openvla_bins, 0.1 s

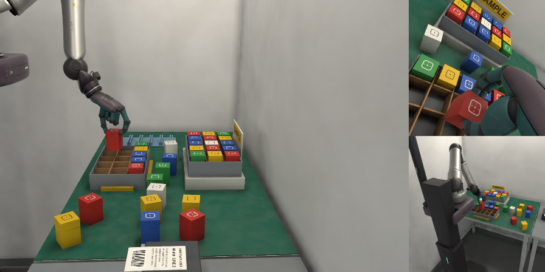R -307 -20 1297, -2 96 29, 99 5 -10, 40, tips 15 19 124, 24 74 125, 7 74 125, -10 43 56, -22 41 51. Base. Camera 520, 3 -96 -29

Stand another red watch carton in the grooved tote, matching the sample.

121 123 144 128 121 126 67 128 128 128 128 128 128 128 128 128 128 128 128 128 128 128 128 128 128
